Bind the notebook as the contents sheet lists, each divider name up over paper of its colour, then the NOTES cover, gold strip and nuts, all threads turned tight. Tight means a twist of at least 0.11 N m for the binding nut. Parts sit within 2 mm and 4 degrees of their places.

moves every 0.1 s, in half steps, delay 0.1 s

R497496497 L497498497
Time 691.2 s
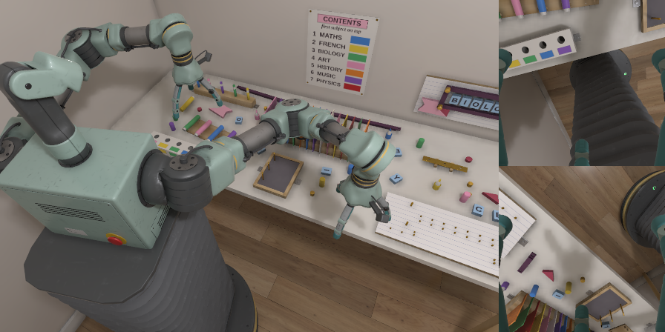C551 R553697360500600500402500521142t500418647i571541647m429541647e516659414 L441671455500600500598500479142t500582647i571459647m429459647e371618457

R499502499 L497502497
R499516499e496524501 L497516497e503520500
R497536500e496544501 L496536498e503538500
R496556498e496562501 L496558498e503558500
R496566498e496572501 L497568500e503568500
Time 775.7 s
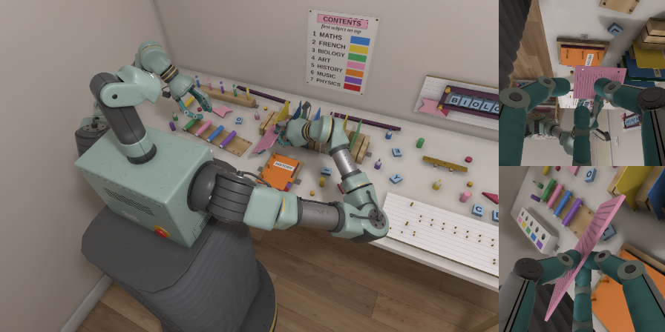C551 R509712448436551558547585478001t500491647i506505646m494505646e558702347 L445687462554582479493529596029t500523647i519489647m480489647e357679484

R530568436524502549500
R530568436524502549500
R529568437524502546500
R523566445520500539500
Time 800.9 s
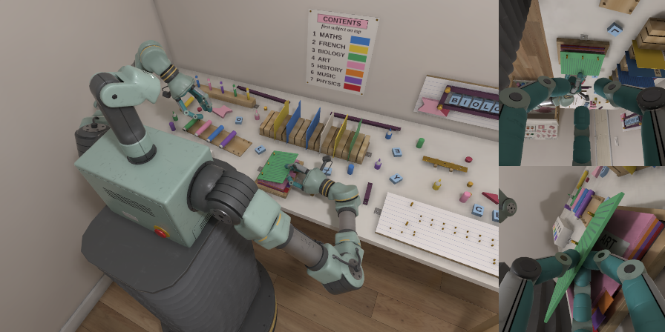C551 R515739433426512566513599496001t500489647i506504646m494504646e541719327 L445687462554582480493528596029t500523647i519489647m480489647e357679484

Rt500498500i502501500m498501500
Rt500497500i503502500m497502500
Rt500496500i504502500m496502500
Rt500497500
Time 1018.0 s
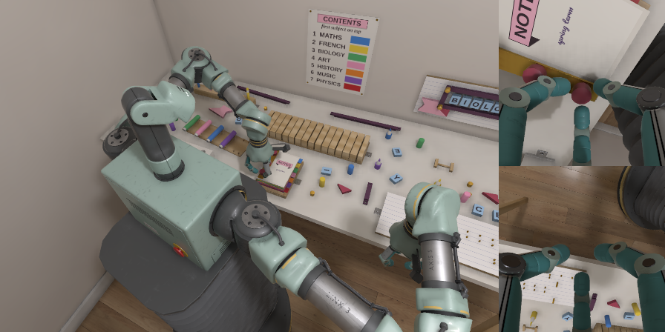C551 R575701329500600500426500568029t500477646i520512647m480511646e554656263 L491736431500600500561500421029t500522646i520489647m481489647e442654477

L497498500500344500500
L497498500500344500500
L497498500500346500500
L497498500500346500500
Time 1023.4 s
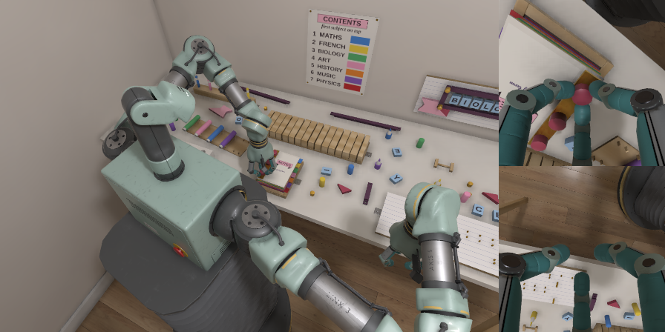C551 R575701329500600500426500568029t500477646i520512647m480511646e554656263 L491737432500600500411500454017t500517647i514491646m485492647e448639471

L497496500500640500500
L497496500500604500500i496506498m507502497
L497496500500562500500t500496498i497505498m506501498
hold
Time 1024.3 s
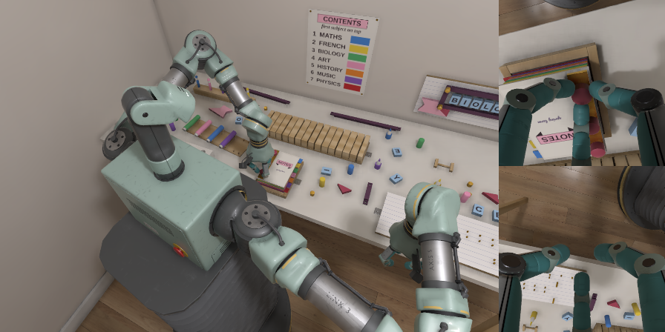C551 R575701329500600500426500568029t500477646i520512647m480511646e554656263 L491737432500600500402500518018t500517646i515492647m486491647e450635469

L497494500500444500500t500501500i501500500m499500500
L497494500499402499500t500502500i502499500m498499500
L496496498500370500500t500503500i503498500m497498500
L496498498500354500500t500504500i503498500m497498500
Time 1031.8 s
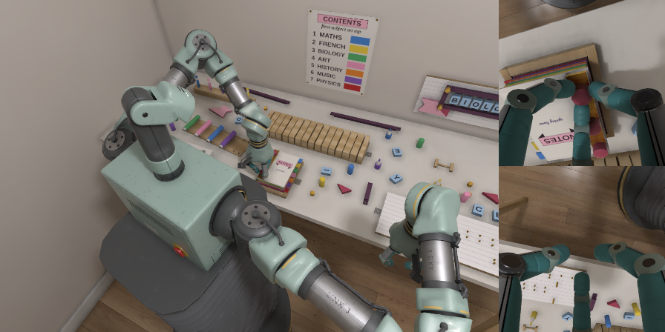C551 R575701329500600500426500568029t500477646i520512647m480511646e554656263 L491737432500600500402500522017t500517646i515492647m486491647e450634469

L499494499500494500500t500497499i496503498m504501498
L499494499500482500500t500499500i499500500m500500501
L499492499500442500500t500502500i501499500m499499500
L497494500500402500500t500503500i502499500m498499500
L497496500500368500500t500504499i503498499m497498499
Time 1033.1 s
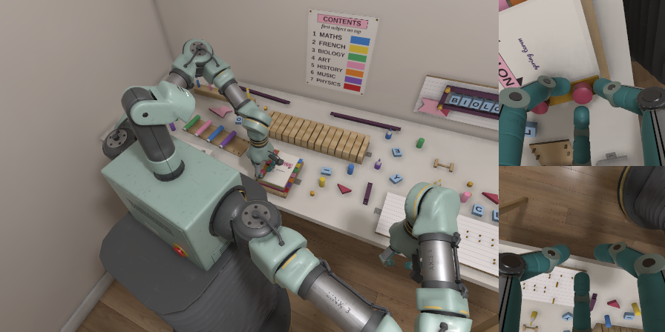C551 R575701329500600500426500568029t500477646i520512647m480511646e554656263 L491737432500600500494500400029t500522647i520489647m481488647e445646475

L497498500500342500500
L497498500500342500500
L499498499500342500500
L497498500501342499500
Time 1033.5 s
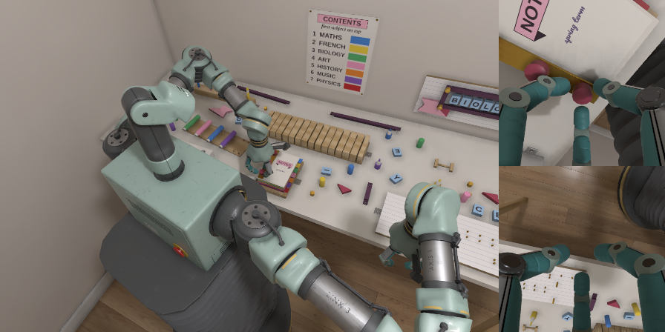C551 R575701329500600500426500568029t500477646i520512647m480511646e554656263 L491737432500600500570500428029t500522647i520489647m481488647e443653477

L497498500501342499500
L496498498500344500500
L497498497500344500500
L497498500500342500500
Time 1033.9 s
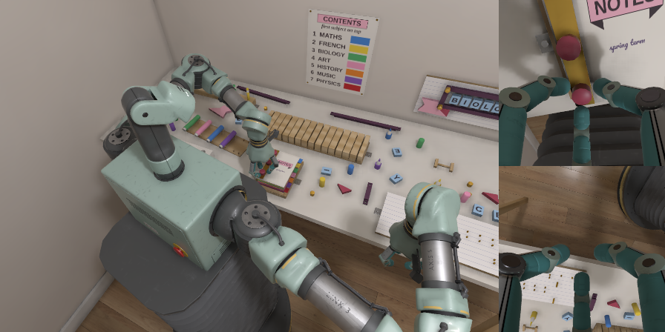C551 R575701329500600500426500568029t500477646i520512647m480511646e554656263 L491736432500600500600500503029t500522647i520489647m481488647e440661478

L497498500500342500500
L497498500500342500500
L499498499500342500500
L497498500500342500500
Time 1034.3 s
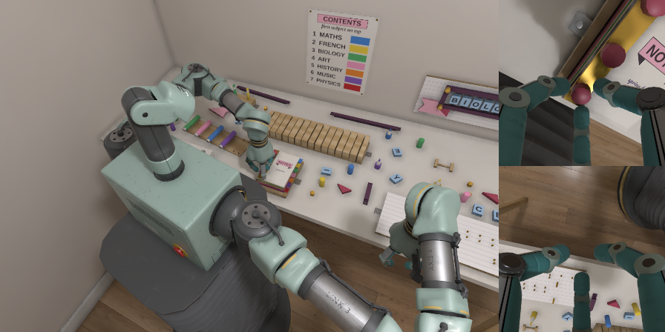C551 R575701329500600500426500568029t500477646i520512647m480511646e554656263 L491736432500600500566500576029t500522647i520489647m481488647e438669478

L497498500500348500500
L497500500500372500500
L497502500500406500500
L497502500500442500500
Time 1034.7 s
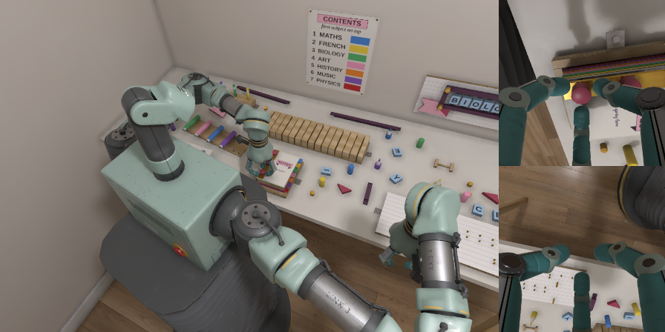C551 R575701329500600500426500568029t500477646i520512647m480511646e554656263 L491737432500600500495500600029t500522647i520489647m481488647e437677477

hold
hold
hold
hold
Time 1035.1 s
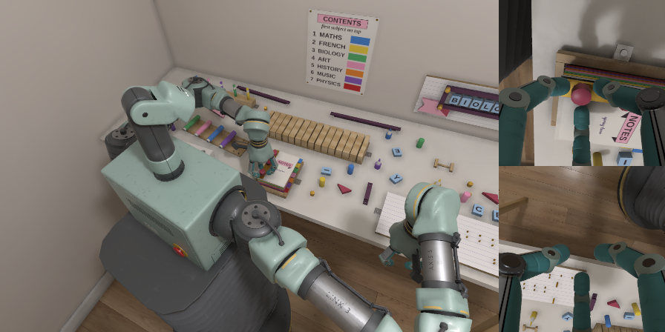C551 R575701329500600500426500568029t500477646i520512647m480511646e554656263 L491737432500600500477500597029t500522647i520489647m481488647e437679477

hold
Lt500495500i496502500m503502500
Li495502500m504503500
Lt500494500i495502500m504503500
Lt500494500i495503500m504503500
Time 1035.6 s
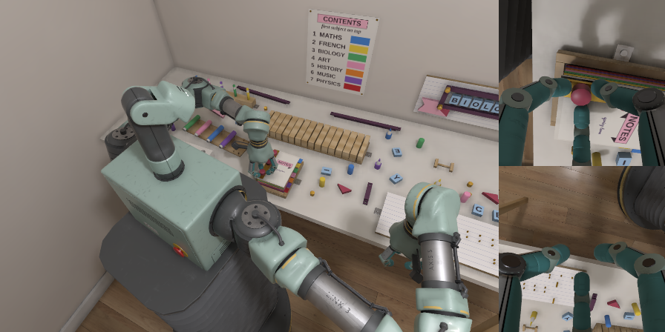C551 R575701329500600500426500568029t500477646i520512647m480511646e554656263 L491737432500600500477500597021t500518647i517490647m483490647e437679477

Lt500499500i499501500m504502500
Lt500498499i497502499m502501499
Lt500494497i493504496m506503497
Li491505495m507504496
L499498499500502500500i493504496m505503497
L499498499500514500500i494504497
L499498499500534500500
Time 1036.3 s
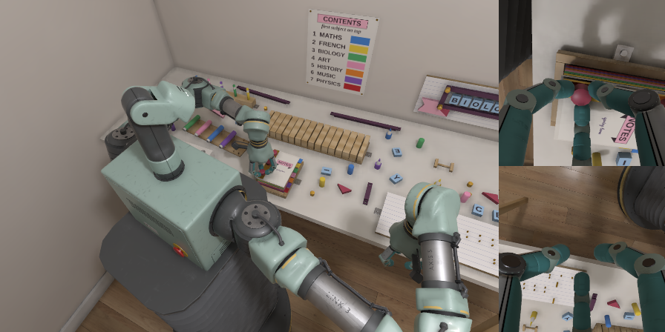C551 R575701329500600500426500568029t500477646i520512647m480511646e554656263 L491737432500600500478500597017t500516647i515491647m485492646e437678477

L499498499501570499500
L499498499501602499500
L497498497500628500500
L497496500500640500500m506502498
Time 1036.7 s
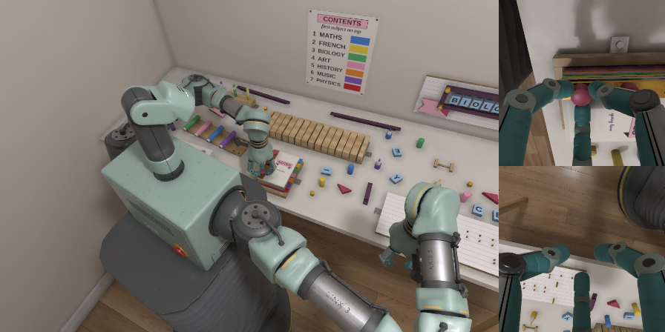C551 R575701329500600500426500568029t500477646i520512647m480511646e554656263 L491737432500600500513500599018t500516647i515491647m485492646e438673477

L497496500500646500500
L497498500500646500500i493505497
L496498498500648500500
L496498498500648500500t500494497m507503497
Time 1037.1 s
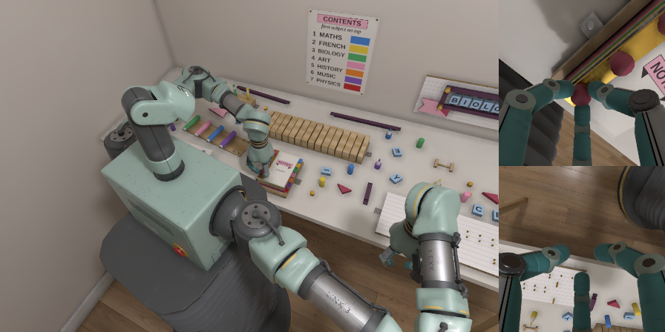C551 R575701329500600500426500568029t500477646i520512647m480511646e554656263 L491737432500600500578500563018t500516647i515491647m485492647e440665478

L497496500500648500500i493506496
L497498500500648500500t500493497m508503496
L497498500500646500500
L497498500500646500500
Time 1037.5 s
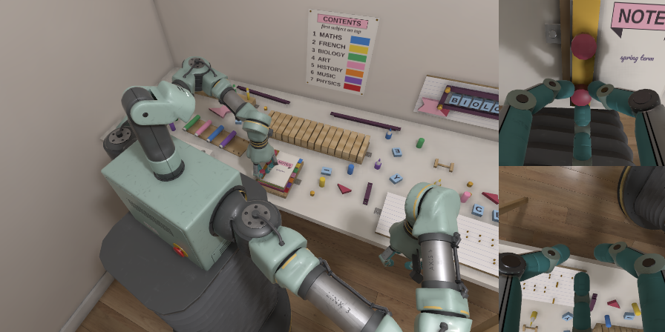C551 R575701329500600500426500568029t500477646i520512647m480511646e554656263 L491737432500600500600500490017t500516647i515491647m485492646e442658477

L497496500500646500500t500494498i494505497m507502497
L497496500500648500500t500495498i495505497m506502498
L497496500500648500500
L497498500500648500500
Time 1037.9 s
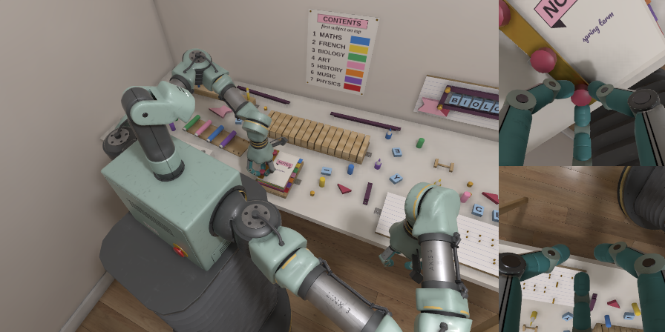C551 R575701329500600500426500568029t500477646i520512647m480511646e554656263 L491737431500600500565500424018t500516647i515491647m485492647e444650476

L497498500500648500500t500494497i494505497m507503497
L497498500500648500500i495505497m506502497
L499496501500648500500m507502497
L499496501500648500500i494506497
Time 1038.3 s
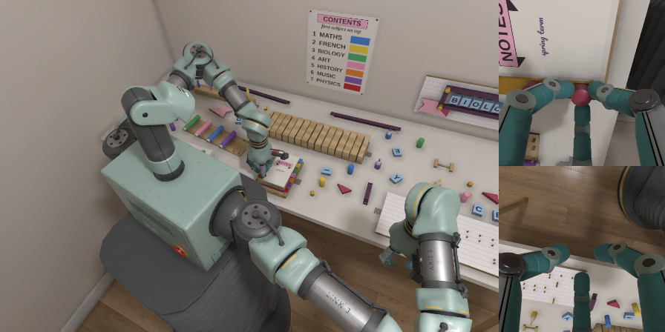C551 R575701329500600500426500568029t500477646i520512647m480511646e554656263 L491737431500600500493500400017t500516647i515491647m485492646e446644474

L499496501500648500500i495505497
L499496501500648500500i494505497
L499496499500648500500t500493497i493505496m508503496
L499496499500648500500i493506496
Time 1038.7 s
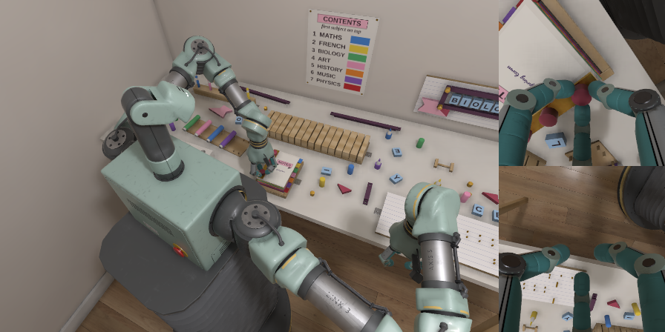C551 R575701329500600500426500568029t500477646i520512647m480511646e554656263 L491737432500600500425500434018t500516647i515492647m485492646e449639471

L499498499500648500500
L500496500500640500500i494505497m507502497
L497496500500604500500
L499496499500562500500i493505496m508503497
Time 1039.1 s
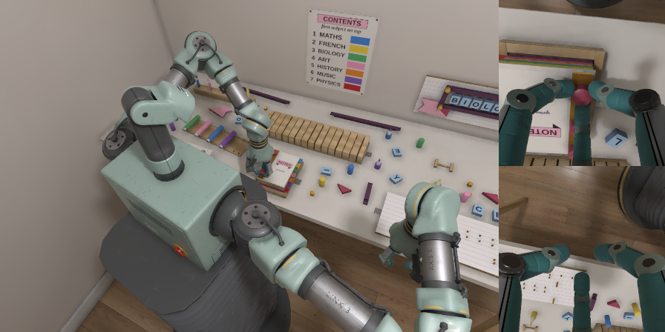C551 R575701329500600500426500568029t500477646i520512647m480511646e554656263 L491737432500600500400500504017t500516647i515492647m485492646e451634469

hold
hold
hold
hold
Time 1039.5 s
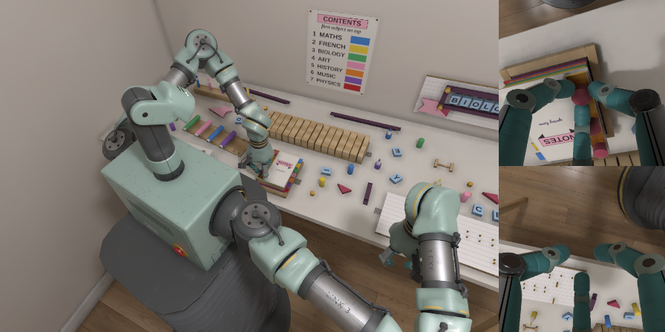C551 R575701329500600500426500568029t500477646i520512647m480511646e554656263 L491737432500600500402500522017t500516647i515492647m485492646e451633468

L499494499500494500500t500494498i494504498m506502498
L499492499500482500500t500498499i498501499m502501499
L499492499500444500500t500501500i501500500m499500500
L497494500500402500500t500502500i502499500m498499500
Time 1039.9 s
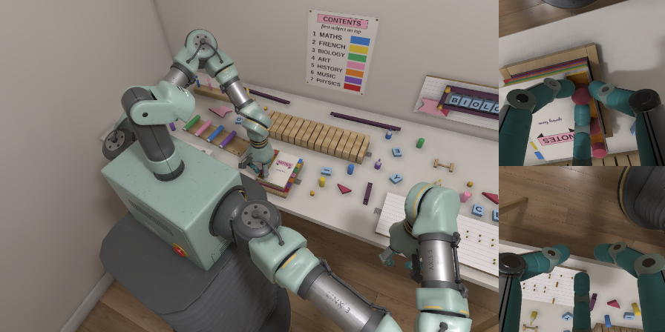C551 R575701329500600500426500568029t500477646i520512647m480511646e554656263 L491737432500600500401500514019t500518647i516492647m485492647e451634468

L497496500500368500500t500502500i503498500m497498500
L497498500499352499500t500503500i504497500m496498500
L497498500501346499500t500504499i503498500m497498500
L496498498500344500500t500503499
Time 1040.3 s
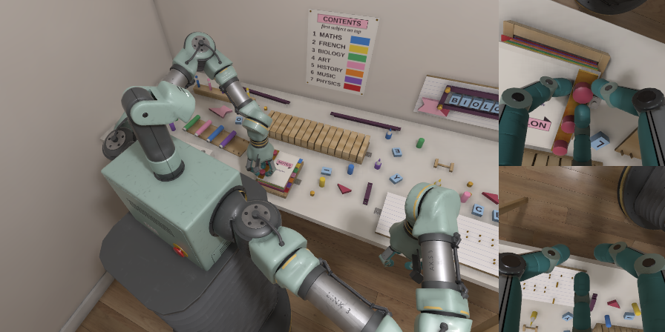C551 R575701329500600500426500568029t500477646i520512647m480511646e554656263 L491737431500600500416500446027t500522647i519489647m481490647e449638471

L497498500500342500500
L497498500500342500500
L497498500501342499500
L496498501500342500500
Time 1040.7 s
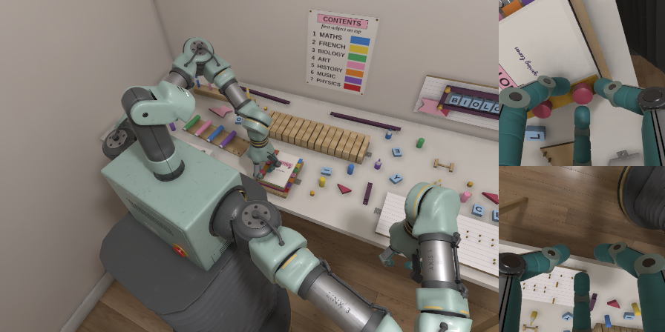C551 R575701329500600500426500568029t500477646i520512647m480511646e554656263 L491737432500600500483500401029t500523647i520489647m480489647e446644474

L496498498500342500500
L497498500500342500500
L497498500500342500500
L497498500501342499500
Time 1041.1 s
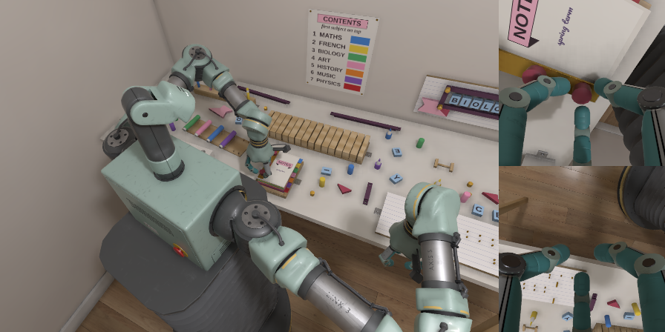C551 R575701329500600500426500568029t500477646i520512647m480511646e554656263 L491737432500600500561500421029t500523647i520489647m480489647e444651476

L497498500501342499500
L496498498500342500500
L497498500500342500500
L497498500500342500500
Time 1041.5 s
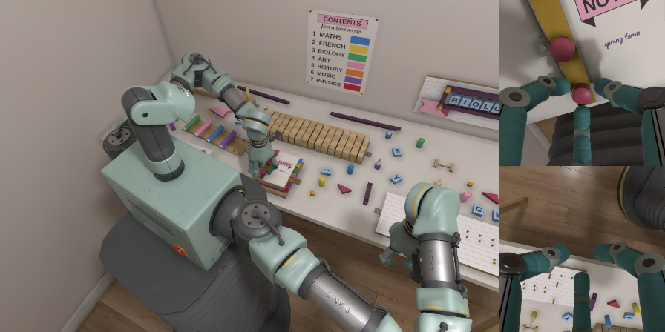C551 R575701329500600500426500568029t500477646i520512647m480511646e554656263 L491737432500600500600500492029t500523647i520489647m480489647e441658477

L499498499500342500500
L499498499500342500500
L497498500500342500500
L497498500500342500500
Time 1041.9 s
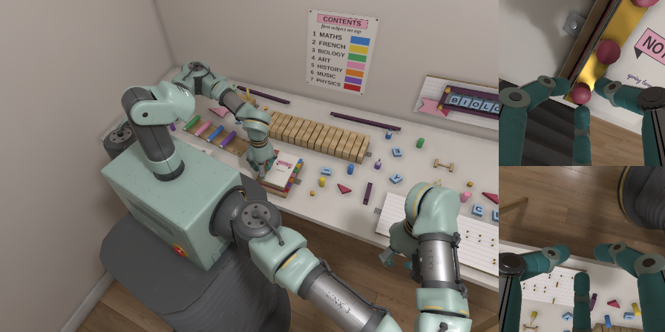C551 R575701329500600500426500568029t500477646i520512647m480511646e554656263 L491737432500600500574500568029t500523647i520489647m480489647e439666478

L497498500500342500500
L496498498500346500500
L496502498500372500500
L496504498500404500500
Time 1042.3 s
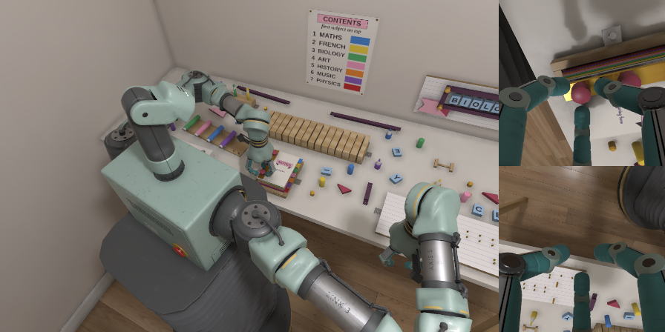C551 R575701329500600500426500568029t500477646i520512647m480511646e554656263 L491737432500600500503500600029t500523647i520489647m480489647e438675477

L497502500500442500500
hold
hold
hold
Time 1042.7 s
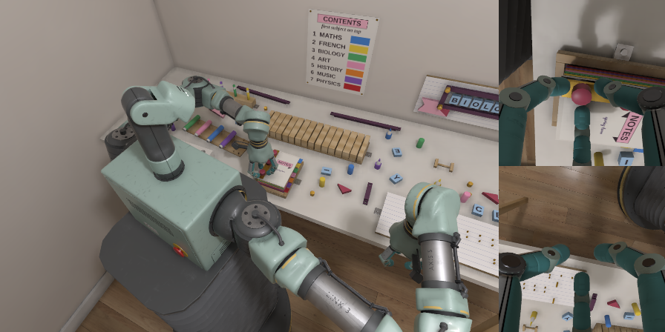C551 R575701329500600500426500568029t500477646i520512647m480511646e554656263 L491737432500600500478500597029t500523647i520489647m480489647e437678477

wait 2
Lt500495500i495503500m505502500
hold
Lt500495500i495503500m505502500
Lt500495500i494503500m505503500
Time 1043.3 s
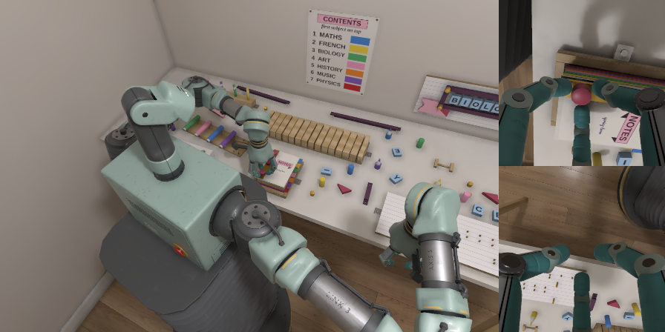C551 R575701329500600500426500568029t500477646i520512647m480511646e554656263 L491737432500600500477500597021t500519647i516491647m484491647e437678477

Lt500495500i499500499m505503500
Lt500498499i496502498m503502498
Lt500495497i491505495m507504495
Lt500496497i492504496m506503496
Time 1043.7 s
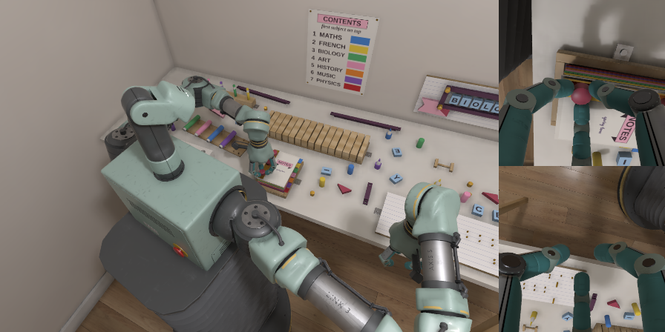C551 R575701329500600500426500568029t500477646i520512647m480511646e554656263 L491737432500600500478500597018t500517647i515492647m486491647e437678477

L497498500500508500500
L497498500500522500500
L497498500500552500500i494503497
L499498499500590500500
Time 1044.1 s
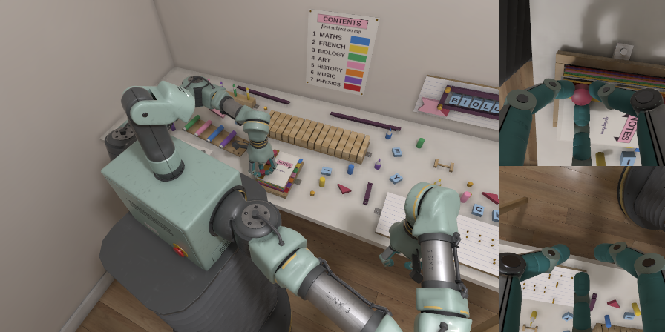C551 R575701329500600500426500568029t500477646i520512647m480511646e554656263 L491737432500600500487500599018t500517646i515491647m485492647e437677477

L499498499500622500500
L499498499501642499500
L497498500501650499500
L497498500500654500500t500497499i494505498
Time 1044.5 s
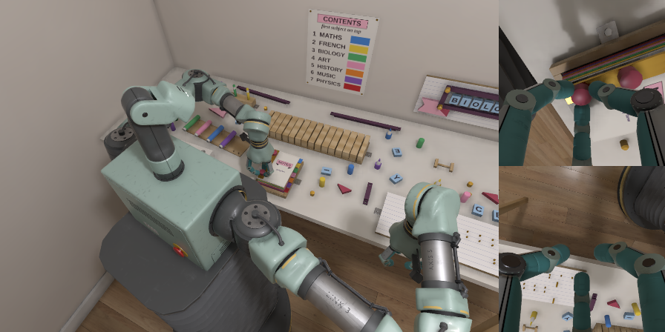C551 R575701329500600500426500568029t500477646i520512647m480511646e554656263 L491737432500600500551500586018t500517646i515491647m485492646e439670478

L497498500500654500500t500496499i494506497m507503497
L497498500500656500500t500496498i493506496m508503496
L497498500500656500500t500495498i492506496m509503496
L497496500500656500500
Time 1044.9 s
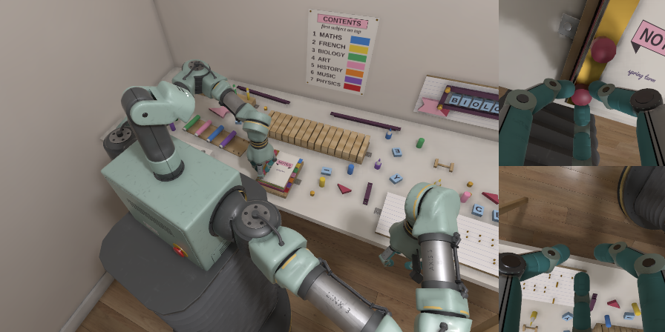C551 R575701329500600500426500568029t500477646i520512647m480511646e554656263 L491737431500600500598500521017t500517646i515492647m486492646e441661478

L497496500500654500500
L497498500500654500500
L497498500500656500500
L497498500500656500500
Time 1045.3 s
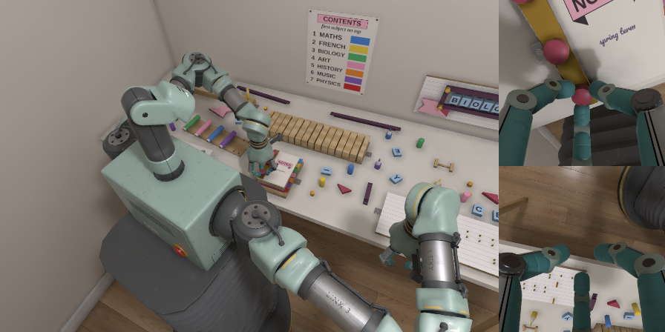C551 R575701329500600500426500568029t500477646i520512647m480511646e554656263 L491737431500600501583500444017t500517646i515492647m486492646e443653476

L497496500500656500500
L497498500500654500500
L500496500500654500500
L499496499500654500500
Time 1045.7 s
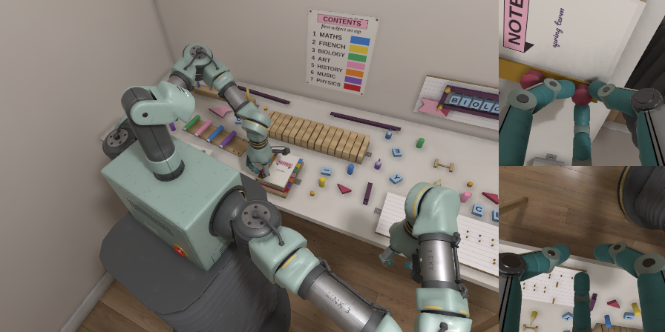C551 R575701329500600500426500568029t500477646i520512647m480511646e554656263 L491737432500600501516500401017t500517646i515492647m486492646e445646475

L499498499500656500500
L499498499500656500500
L497498500500656500500
L497496500500656500500
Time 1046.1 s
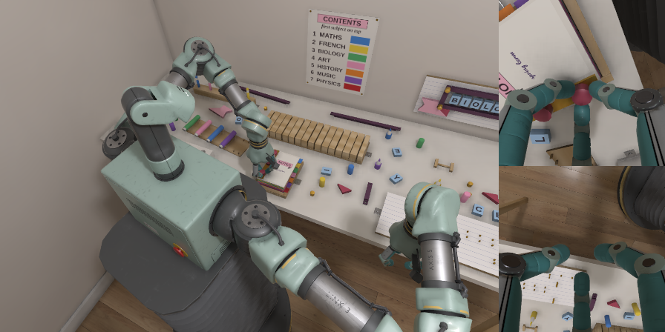C551 R575701329500600500426500568029t500477646i520512647m480511646e554656263 L491737432500600500439501421017t500517646i514492647m485492646e448640472

L497496500500632500500i494506496
L497498500500588500500t500496499i497506498m507500498
Lt500496498
Lm508499498
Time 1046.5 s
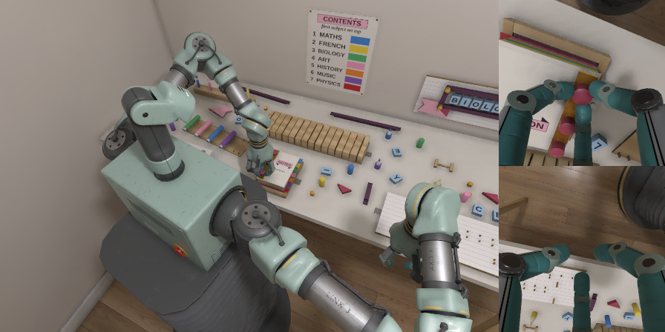C551 R575701329500600500426500568029t500477646i520512647m480511646e554656263 L491737432500600500406500466018t500517647i514491647m485493647e449636470

Lt500495498i496508497m508500497
Lt500494498m508501497
Lt500494497i494508496m509502496
Lt500490495i489511493m513505493
Lt500485492i483514489m519509489
L499498499500508500500
L499498499500518500500i484514489
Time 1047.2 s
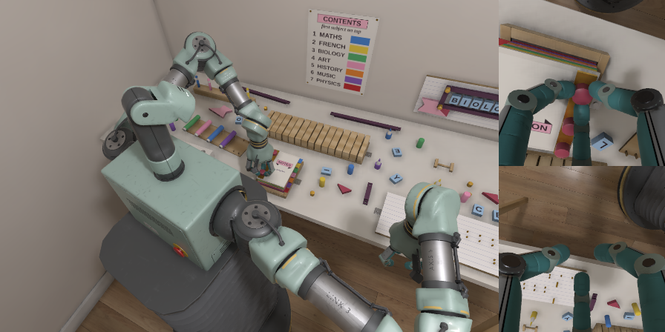C551 R575701329500600500426500568029t500477646i520512647m480511646e554656263 L491737432500600500405500468016t500517646i514492647m487492646e449636470

L497496500500530500500
L497496500500536500500
L497498500500538500500
L497498500500540500500
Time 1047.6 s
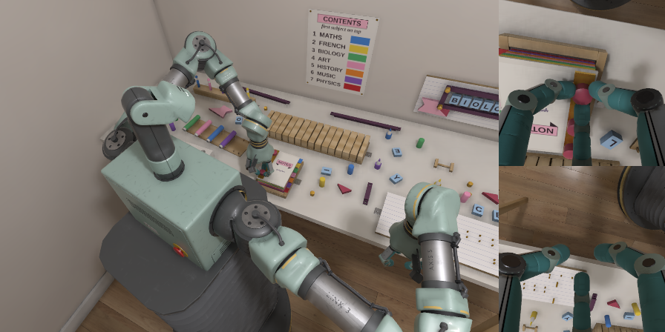C551 R575701329500600500426500568029t500477646i520512647m480511646e554656263 L491737432500600500401500484016t500517646i514492646m486493646e450635470

L497498500500540500500
L497498500500540500500
L497498500500534500500i485516489m520506490
hold
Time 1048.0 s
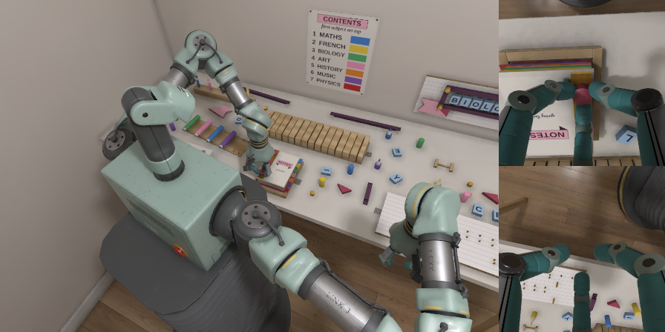C551 R575701329500600500426500568029t500477646i520512647m480511646e554656263 L491737432500600500400500504016t500517646i513491646m486494646e450634469

L496498498500512500500
Li486518489m520504490
hold
hold
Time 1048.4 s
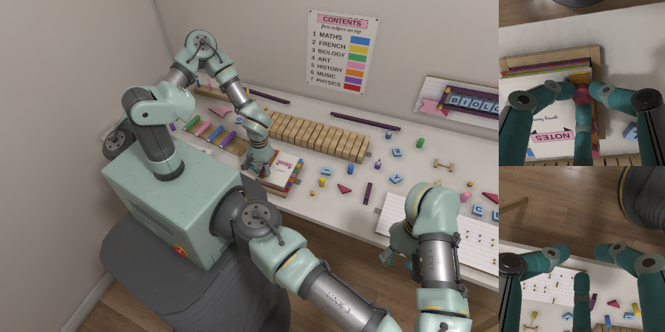C551 R575701329500600500426500568029t500477646i520512647m480511646e554656263 L491737432500600500400500509016t500517646i513491646m486494646e451634469

hold
Li487519489m521503490
hold
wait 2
Lt500492496i492508495m511502495
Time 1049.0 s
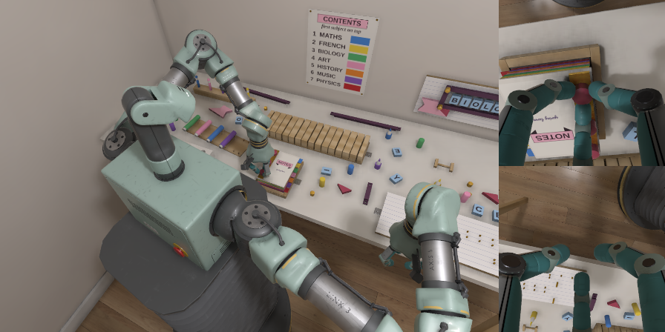C551 R575701329500600500426500568029t500477646i520512647m480511646e554656263 L491737432500600500400500509017t500517646i513490647m485493646e451634469

Lt500499500i499500500m500501500
Lt500502500i501499500m499499500
L497498497t500503500i503500500m498499500
Lt500504500i504500500m498498500
Lt500507500i508497500m494495500
Lt500505500m494494500
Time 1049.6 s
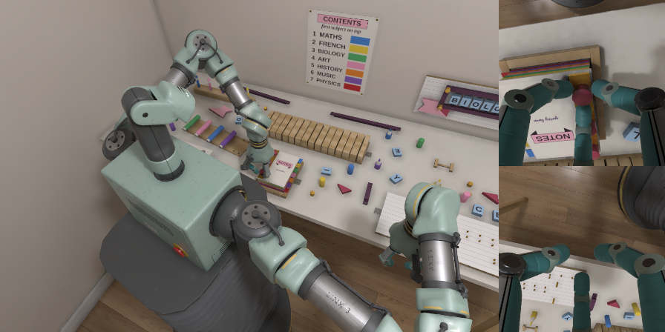C551 R575701329500600500426500568029t500477646i520512647m480511646e554656263 L491737431500600500400500509026t500522646i518489647m482491647e451634469

L497498500m496496500
Lt500501500i502499500
hold
L497488500
L497468500
